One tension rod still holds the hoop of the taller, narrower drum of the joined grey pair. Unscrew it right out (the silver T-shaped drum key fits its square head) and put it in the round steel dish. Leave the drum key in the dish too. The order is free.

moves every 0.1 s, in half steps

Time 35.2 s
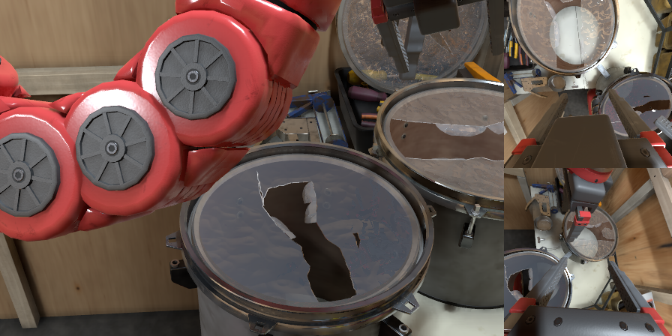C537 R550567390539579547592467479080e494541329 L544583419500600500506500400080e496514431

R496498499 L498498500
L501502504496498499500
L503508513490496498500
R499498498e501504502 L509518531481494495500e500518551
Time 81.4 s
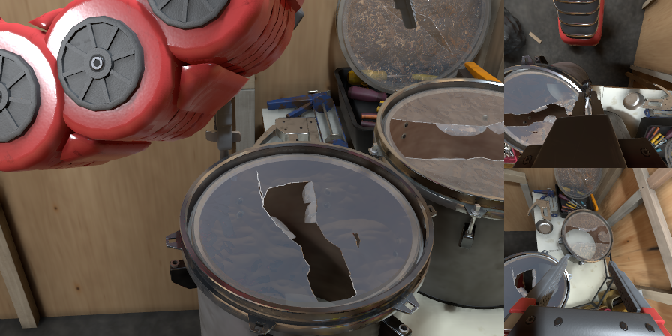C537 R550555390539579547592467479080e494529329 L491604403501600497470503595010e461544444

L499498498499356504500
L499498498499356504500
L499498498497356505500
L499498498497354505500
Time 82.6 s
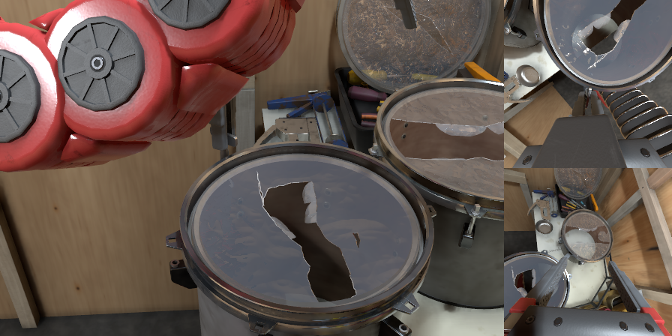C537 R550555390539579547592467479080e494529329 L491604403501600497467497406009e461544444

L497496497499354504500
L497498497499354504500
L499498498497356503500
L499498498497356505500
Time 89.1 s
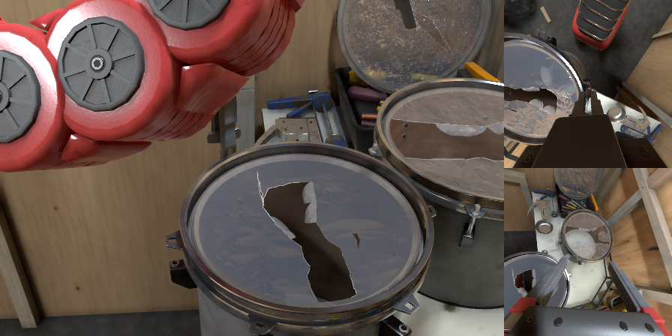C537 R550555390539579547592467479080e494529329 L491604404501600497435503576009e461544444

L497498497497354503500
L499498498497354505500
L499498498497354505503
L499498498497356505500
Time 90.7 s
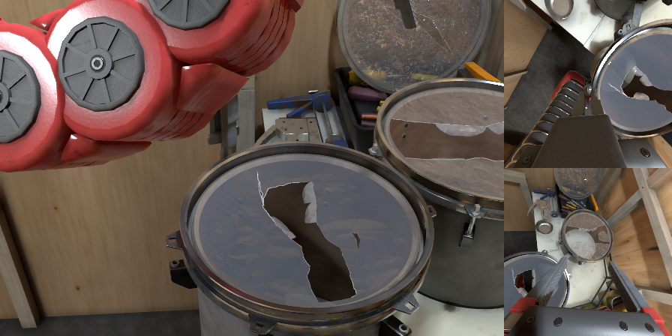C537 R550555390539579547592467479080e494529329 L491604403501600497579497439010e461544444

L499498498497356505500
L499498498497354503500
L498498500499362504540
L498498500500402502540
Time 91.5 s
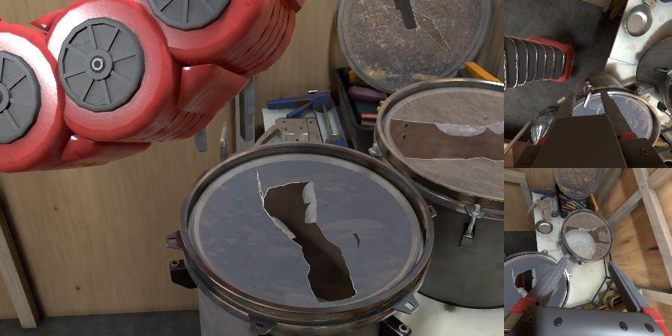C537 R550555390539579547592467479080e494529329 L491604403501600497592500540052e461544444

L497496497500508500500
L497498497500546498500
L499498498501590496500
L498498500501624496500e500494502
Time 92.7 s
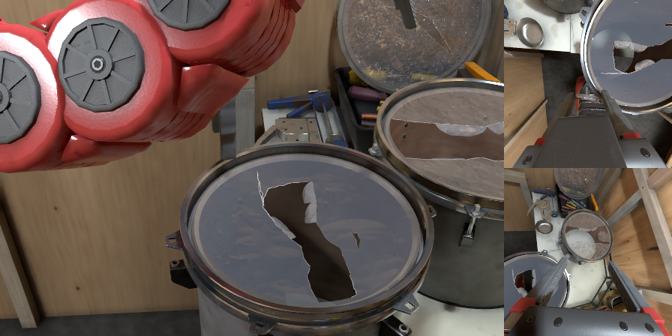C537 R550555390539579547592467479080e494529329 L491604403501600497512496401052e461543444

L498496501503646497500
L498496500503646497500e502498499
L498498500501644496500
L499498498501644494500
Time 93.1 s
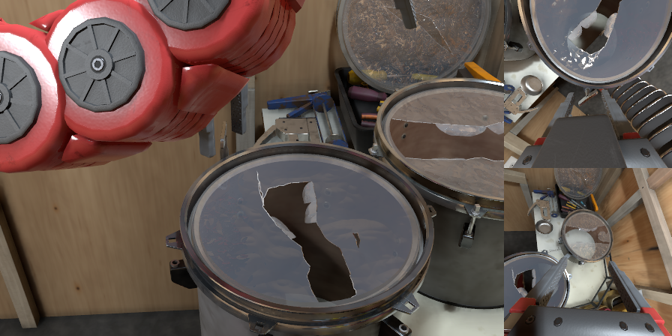C537 R550555390539579547592467479080e494529329 L491604403501600497442498418052e461543444

L496498499501644494500e500498500
L498498500501644494500
L498498500503644495500
L498498500503644495500
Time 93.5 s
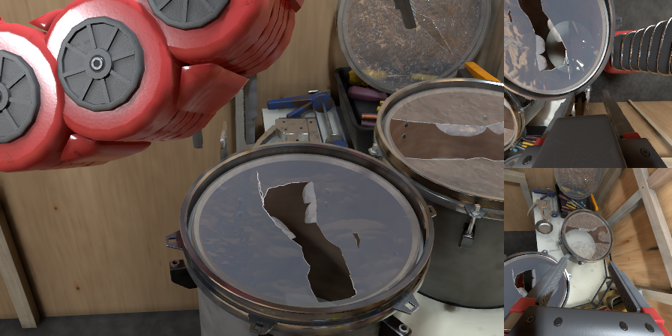C537 R550555390539579547592467479080e494529329 L491604403501600497400501498052e461543444

L498498500503644495500
L498498500501644494500
L497498497501646496500e502494500
L497498497501646496500
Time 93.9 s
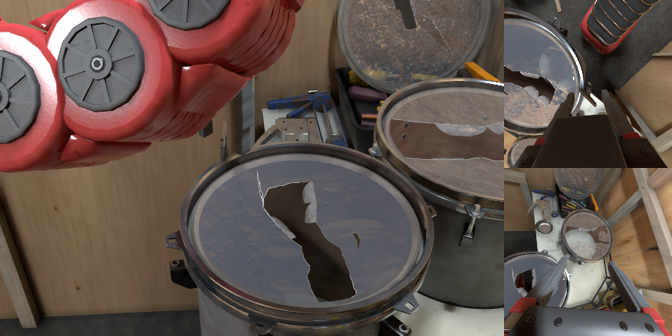C537 R550555390539579547592467479080e494529329 L491604403501600497431503573052e461543444

L499498498503646495500
L498498500501644494500
L498498500501644494500
L498498500501644494500e500496502
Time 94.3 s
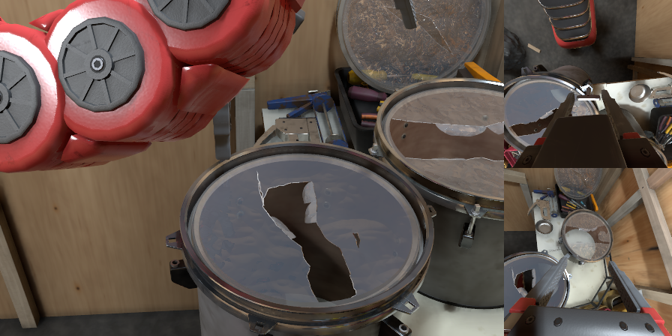C537 R550555390539579547592467479080e494529329 L491604403501600497508503600052e461543444

L498498500501636494500
L498496500503598497500
L498496500502554499500
L498498500
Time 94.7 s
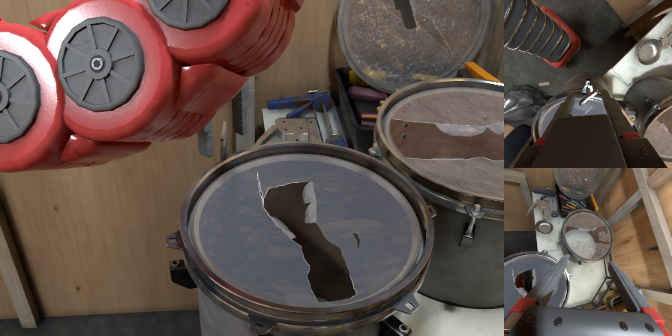C537 R550555390539579547592467479080e494529329 L491604403502600497565501576052e461543444

L498498500500506500460
L496498499500500500460
L496498499500500500460
L498498500500500500470
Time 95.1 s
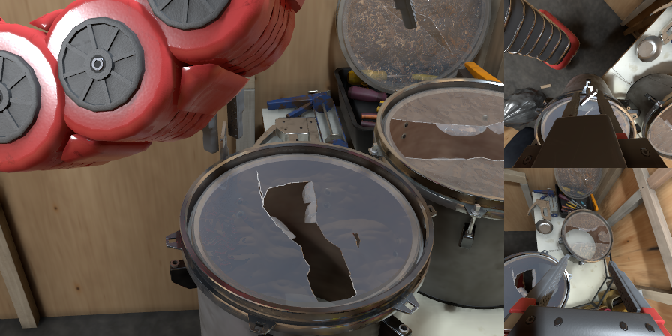C537 R550555390539579547592467479080e494529329 L491604403501600497567501575025e461543444

L498498500
hold
hold
hold
L499498498500452502500
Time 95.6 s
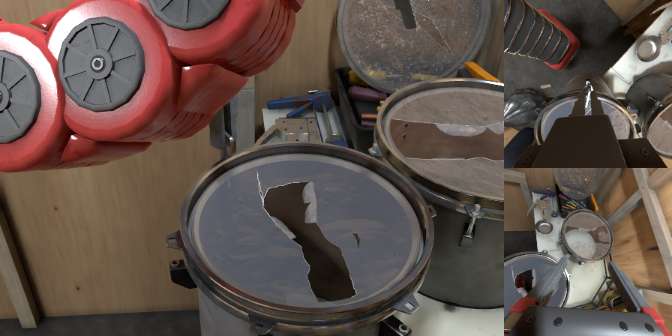C537 R550555390539579547592467479080e494529329 L491604403501600497567501574009e461543444

L499498498498406501500
L497498497497372503500
L496498499497360503500
L497498497497358505500
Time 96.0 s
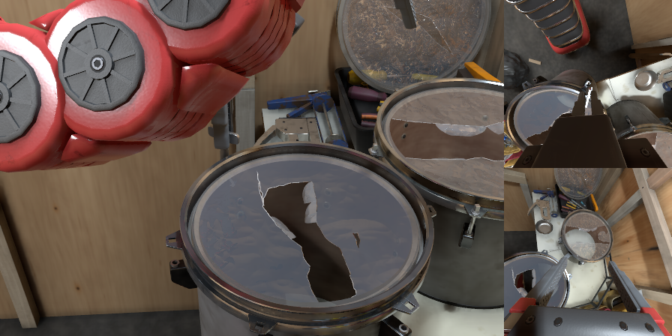C537 R550555390539579547592467479080e494529329 L491604403502600497522503598010e461544444

L497498497499356506500
L497498497499356506500
L499498498499356504500
L499498498497356503500
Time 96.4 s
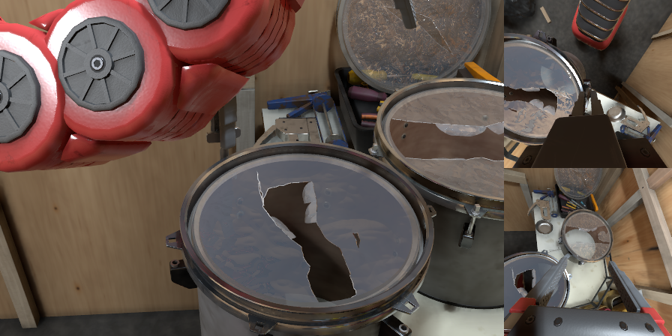C537 R550555390539579547592467479080e494529329 L491604403501600497435503576010e461543444

L499498498497354503500
L498498500497354503500
L498498500497354505500
L498498500499356506500
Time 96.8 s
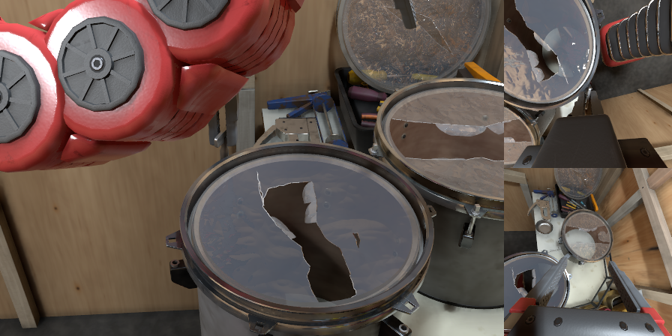C537 R550555390539579547592467479080e494529329 L491604403501600497400501502010e461544444

L498498500499356506500
L499496498499356504500
L497496497499356504500
L497496497497356503500
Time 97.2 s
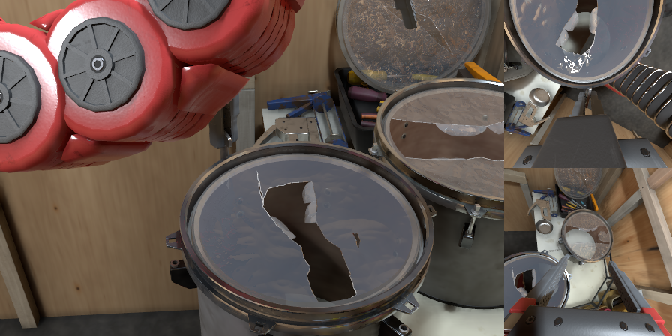C537 R550555390539579547592467479080e494529329 L491604403501600497431499427010e461543444

L496498499497356505500
L496498499497354505500
L496498499497354505500
L499498498499356504500
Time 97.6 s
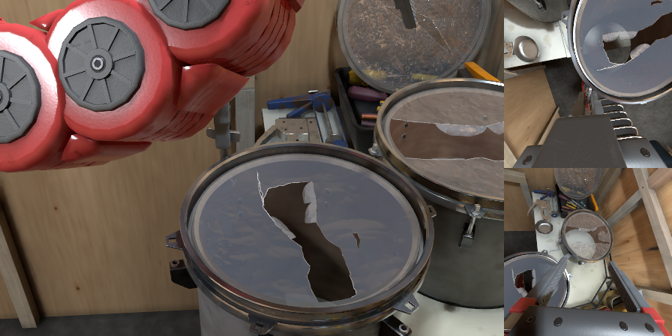C537 R550555390539579547592467479080e494529329 L491603403501600497508497400010e461543444

L499498498499356504500
L499498498497356503500
L499498498497356503500
L499498498497356505500
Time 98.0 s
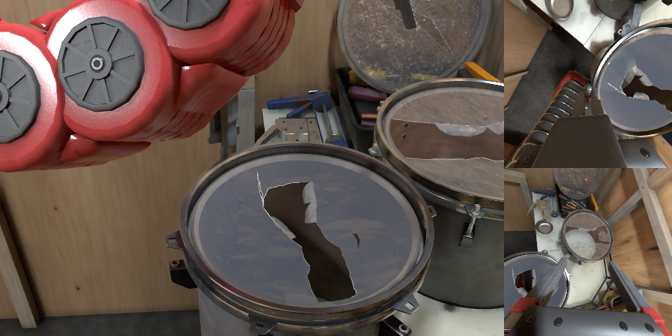C537 R550555390539579547592467479080e494529329 L491603403502600497579497439010e461544444

L499498498497356505500
L499498498497354503500
L499498498497362503540
L498498500498402501540
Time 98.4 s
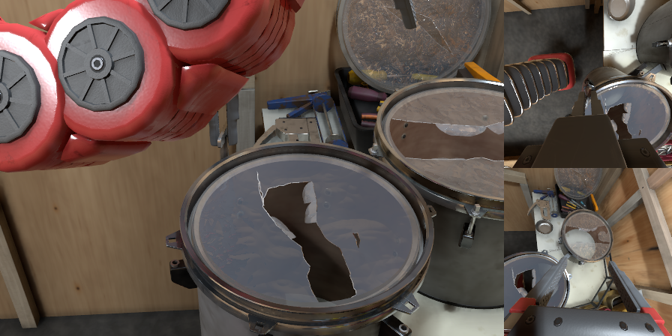C537 R550555390539579547592467479080e494529329 L491603403501600497599499517010e461544444

L498498500500446502540
L496498499500480500534
hold
hold
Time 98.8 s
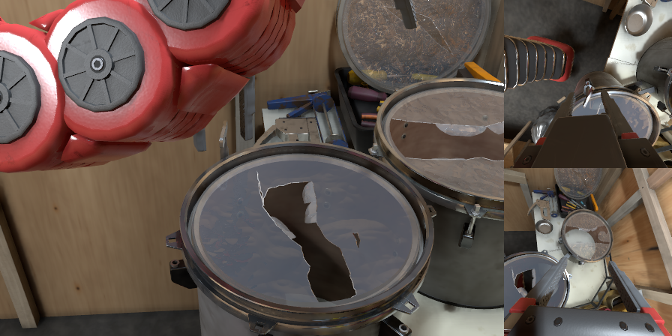C537 R550555390539579547592467479080e494529329 L491603403501600497592500540052e461543444

L498496500500508500500
L498496500500546498500
L498498500501590496500
L498498500501624496500
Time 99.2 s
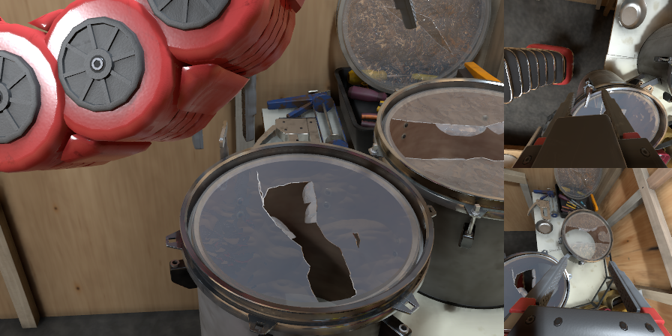C537 R550555390539579547592467479080e494529329 L491603403502600497598499519052e461543444

L498498500503638495500
L498498500503644495500e502494499
L499498498503644495500
L499498498501644496500e502494500
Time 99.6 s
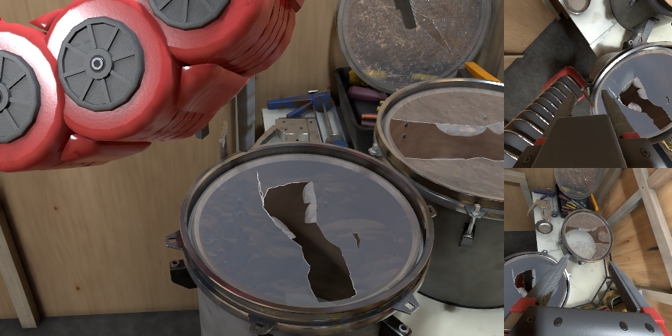C537 R550555390539579547592467479080e494529329 L491603403502600497581497442052e461543444

L498498500501644496500
L498498500503644497500
L496498499503646495500e502498499
L496498499503646495500
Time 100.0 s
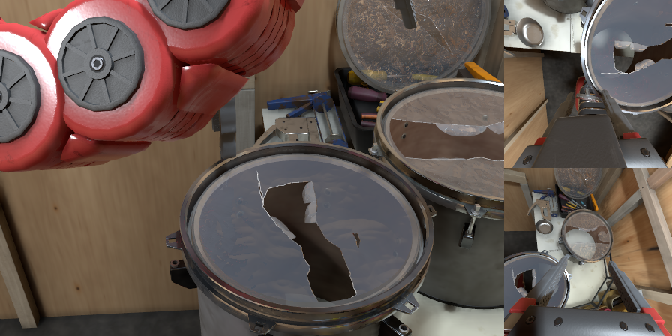C537 R550555390539579547592467479080e494529329 L491603403501600497512497401052e461543444

L498498500501644494500
L498498500501644496500e502498500
L498498500501644496500
L498498500503644495500
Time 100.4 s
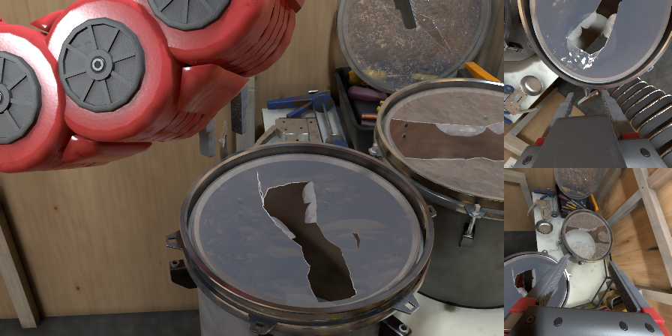C537 R550555390539579547592467479080e494529329 L491603403501600496442498418052e461543444

L498498500503644495500e500498498
L498496500503644495500
L496496499501646494500
L496498499501646494500e500498500
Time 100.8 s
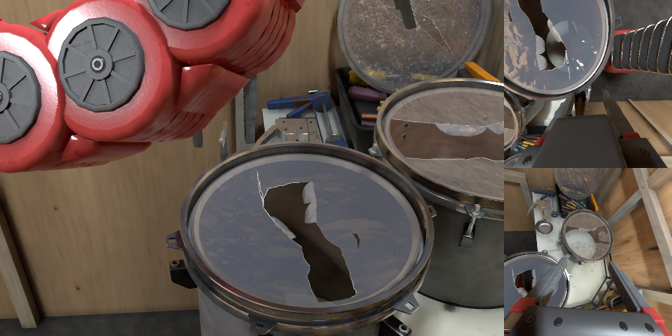C537 R550555390539579547592467479080e494529329 L491603403501600497400501499052e461543444

L498498500501644494500
L499498498503644495500
L498498500503644495500e502498499
L498498500503644495500
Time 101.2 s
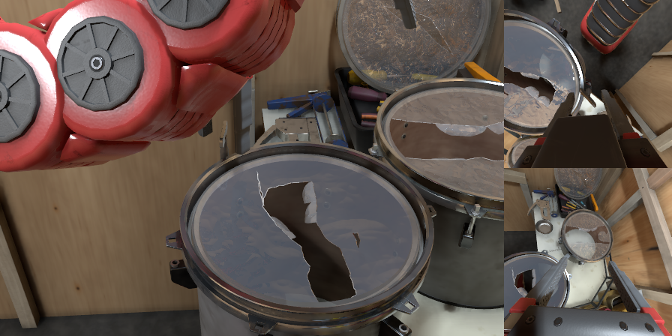C537 R550555390539579547592467479080e494529329 L491603403501600497425503566052e461543444

L498498500501644496500
L498498500501644496500e502498500
L498498500501644496500
L498498500501646494500
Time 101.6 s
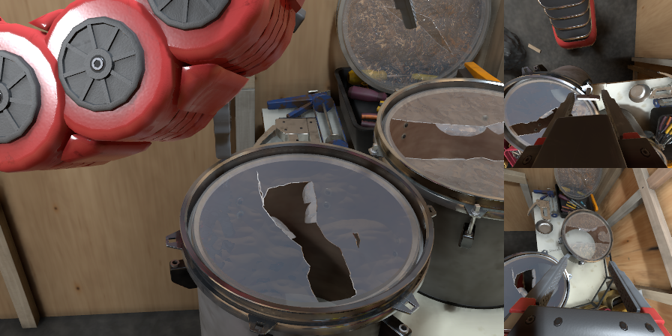C537 R550555390539579547592467479080e494529329 L491603403501600497508503600052e461542444

L496498499501638494500
L496498499501598496500
L499498498500554498500
hold
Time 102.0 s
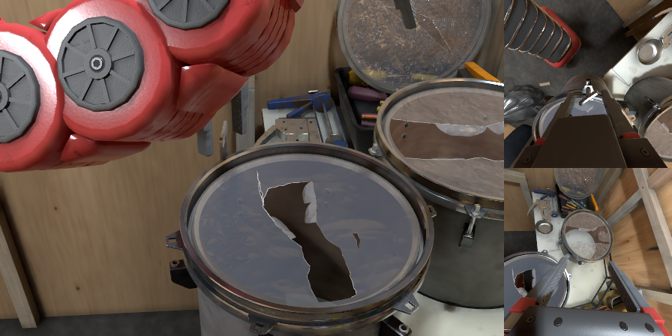C537 R550555390539579547592467479080e494529329 L491603403501600497565502576052e461543444

L499498498500506500460
L498498500500500500460
L498498500500500500462
hold
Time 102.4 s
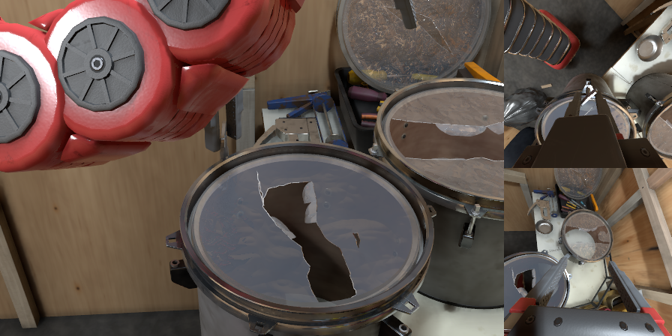C537 R550555390539579547592467479080e494529329 L491603403501600496567502574026e461543444

hold
L496498499500500498497
hold
hold
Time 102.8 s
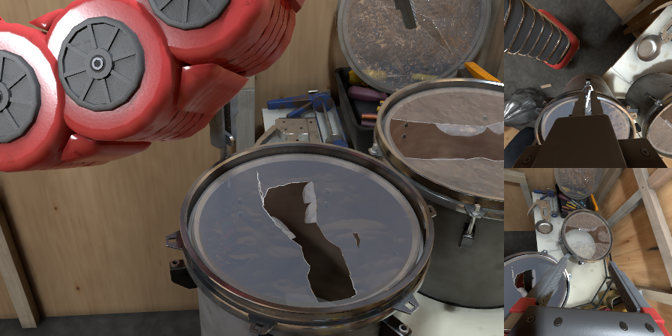C537 R550555390539579547592467479080e494529329 L491603403502600497567501574009e461543444

hold
hold
L497498497500456502500
L496498499499412504504
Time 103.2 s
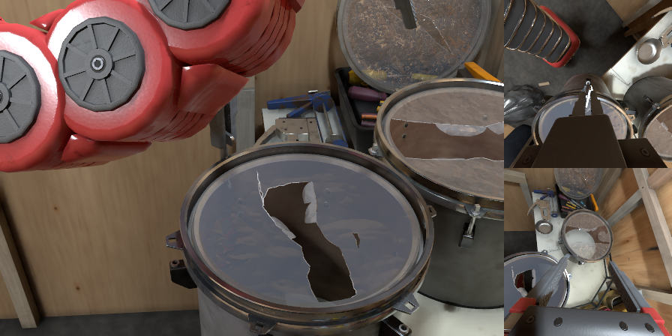C537 R550555390539579547592467479080e494529329 L491603403502600497558501582009e461543444

L496498499499380506500
L497498497497370505500
L499496498497366503497
L499496498499366504500
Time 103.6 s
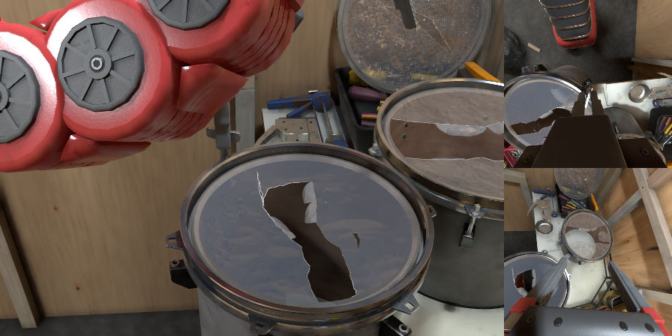C537 R550555390539579547592467479080e494529329 L491603403502600497497503600011e461543444

L498496500499364504497
L499498498497364503500
L499498498497366503500
L499498498497366503500
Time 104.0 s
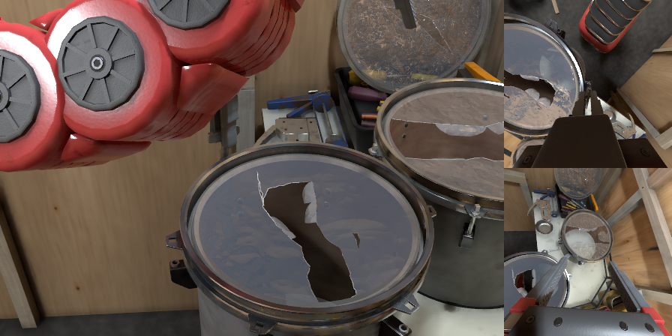C537 R550555390539579547592467479080e494529329 L491603403502600497421503562009e461543444

L499498498497366505500
L497498497497366505500
L497498497497364503504
L497498497499364504500
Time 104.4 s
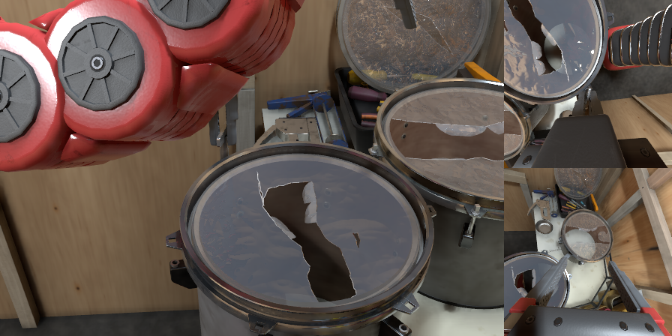C537 R550555390539579547592467479080e494529329 L491603403501600497400501498009e461543444

L499496498499366504500
L498496500499366506497
L498498500497366503500
L498498500497364503500
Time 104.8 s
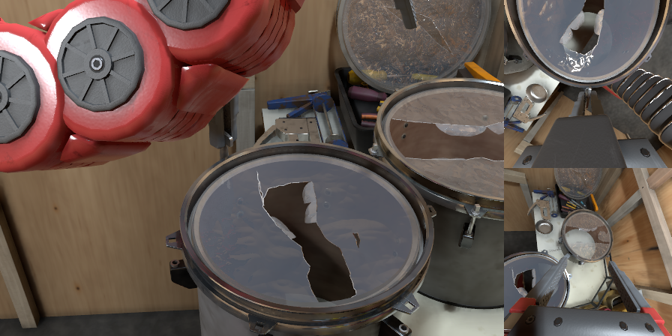C537 R550555390539579547592467479080e494529329 L491603403501600497437498422010e461543444

L498498500497364503500
L498498500497366505497
L496498499499366506500
L497498497499366506500
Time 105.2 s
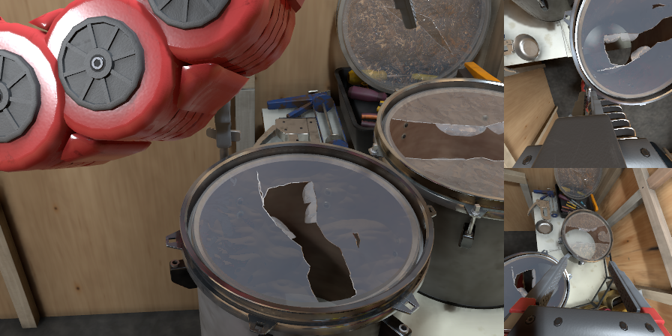C537 R550555390539579547592467479080e494529329 L491603404501600497501497400009e461543444

L497498497499366504500
L497498497497372503540
L497498497498408501540
L497498497498450501540
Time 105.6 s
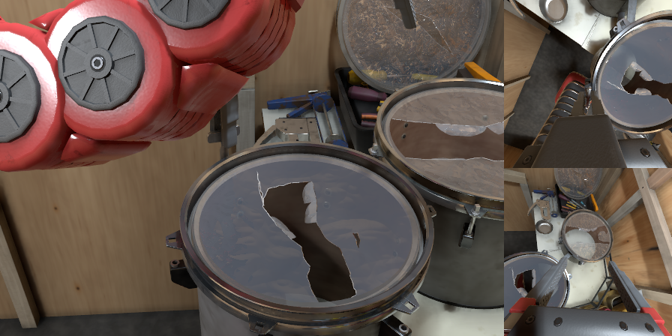C537 R550555390539579547592467479080e494529329 L491603404502600497566497425011e461543444

L497498497498482501540
L499498498500494500530
L498498500500498500500
hold
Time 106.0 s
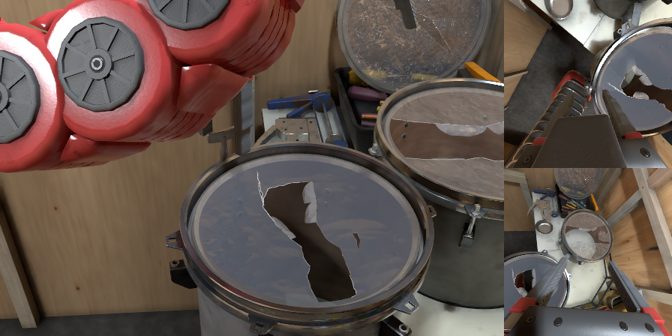C537 R550555390539579547592467479080e494529329 L491603403501600497572497431056e461543444

hold
L498498500500494500500
L498498500500456502500
L498498500500412502500
L499498498499378504500
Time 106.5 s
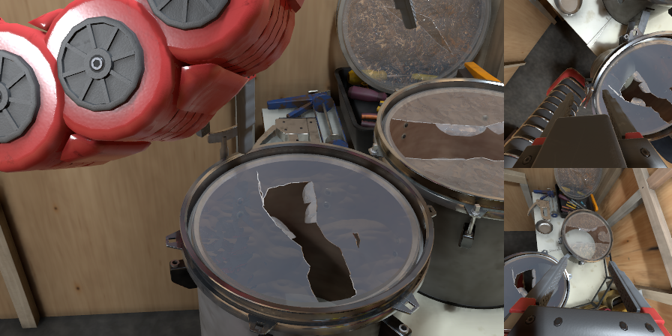C537 R550555390539579547592467479080e494529329 L491603403501600497585497447056e461543444

L499498498497370503500
L497496497487396501500
L498496500476430496500
L498496500469456493500e448530545
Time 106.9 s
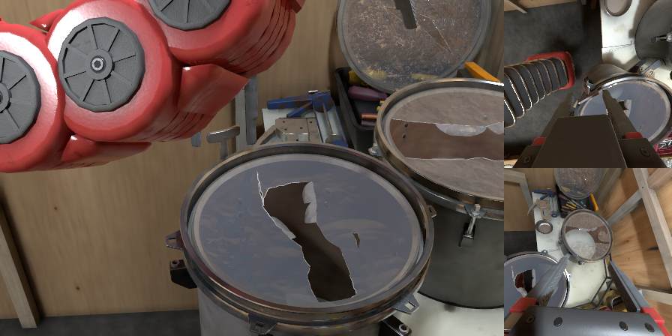C537 R550555390539579547592467479080e494529329 L491603403502600494600498503056e459544446

L498496501465468490500
L498494500463472491500
L500494498461474491500
L499494498459478490500
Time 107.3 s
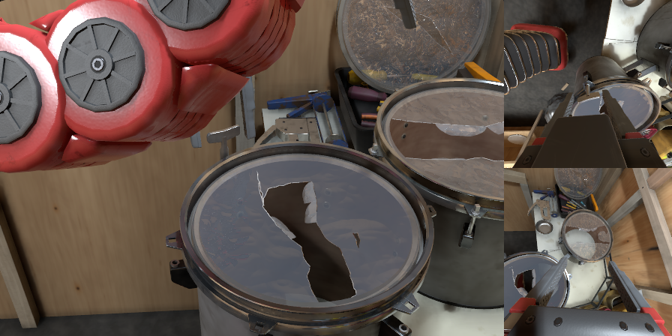C537 R550555390539579547592467479080e494529329 L491603403511596473597496526056e449550454

L499494498459480490500
L496496499457482490500
L498496500457486490500
L500496500456490487500e425548511
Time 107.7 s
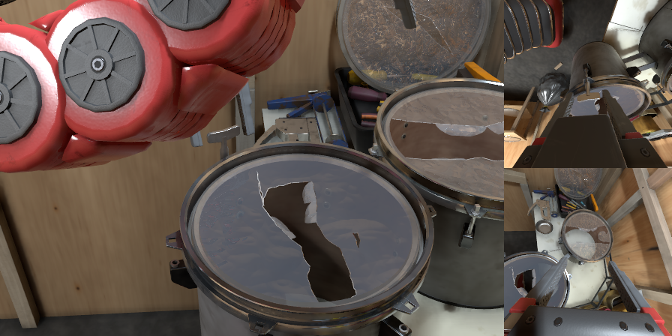C537 R550555390539579547592467479080e494529329 L491602403520586453593499536056e436557458

L498496500457494484500
L500496500457496482500
L498496501461498483500
L498496500472498487500
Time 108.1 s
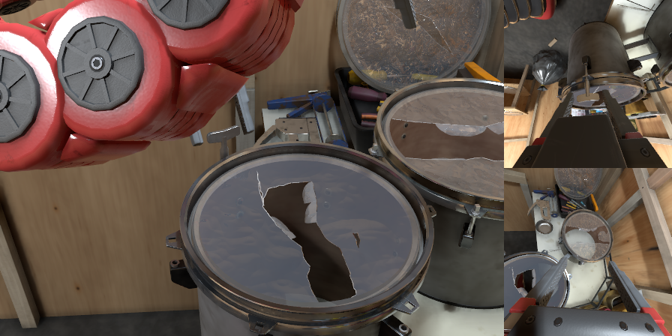C537 R550555390539579547592467479080e494529329 L491602403528570434592500539056e425567458

hold
hold
hold
hold
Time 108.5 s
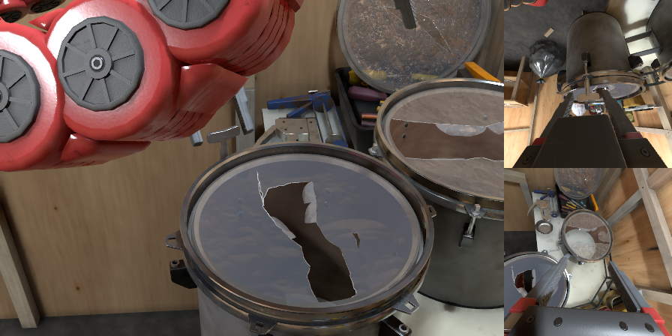C537 R550555390539579547592467479080e494529329 L491602403530564430592500539056e422570457

L499498498500492500500
L499498498500486500460
L499498498500488500460
L497498497500492500460
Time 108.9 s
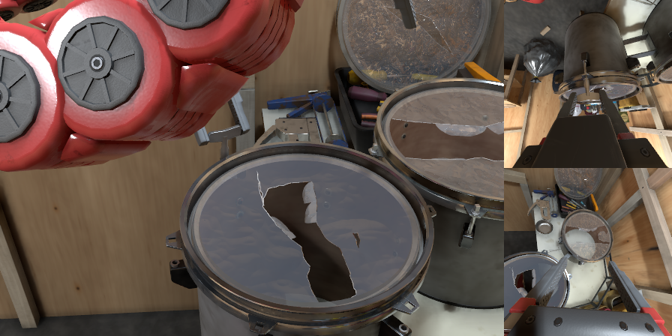C537 R550555390539579547592467479080e494529329 L491602403534564432590500544043e420569456

L497498497500498500460
L496498499500500500490
L496496499500500500490
L496492499500500500490
L496486499e503490507
